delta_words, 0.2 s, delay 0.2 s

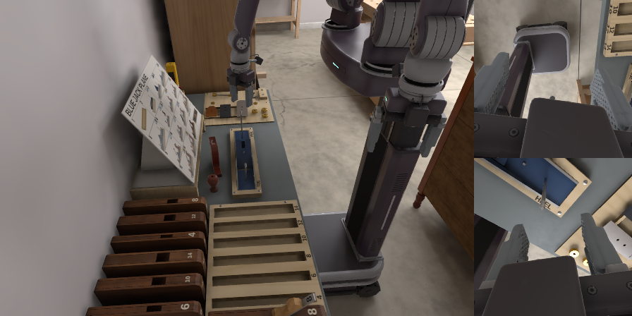R -7 545 1044, 1 100 0, -76 0 65, 61. L 320 394 519, 0 100 1, -97 -1 22, 94. Base. Camera 716, -3 62 79, 100 5 0

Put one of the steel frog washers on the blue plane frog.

R right 11 away 77 cw 30 L away 1 B500500500
